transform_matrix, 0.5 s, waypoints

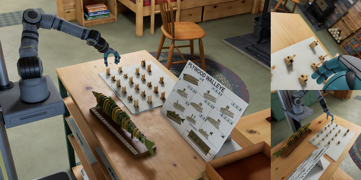R 512 126 122, 0 0 -100, 99 16 0, 45, tips 12 10 105, 18 68 106, 3 68 105. Base. Camera -128 -1521 1059, 36 76 -53, 90 -43 0
matrix: -0.157 0.988 0.005 0.512 0.988 0.157 -0.003 0.126 -0.004 0.004 -1.000 0.122; gripper: 0.045; thumb: 0.012 0.010 0.105; index: 0.018 0.068 0.106; middle: 0.003 0.068 0.105
base: 0.000 0.000 0.000

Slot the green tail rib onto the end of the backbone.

matrix: -0.147 0.989 0.007 0.425 0.989 0.147 -0.011 0.126 -0.012 0.006 -1.000 0.170; gripper: 0.053; thumb: 0.012 0.006 0.105; index: 0.017 0.072 0.106; middle: 0.003 0.072 0.105
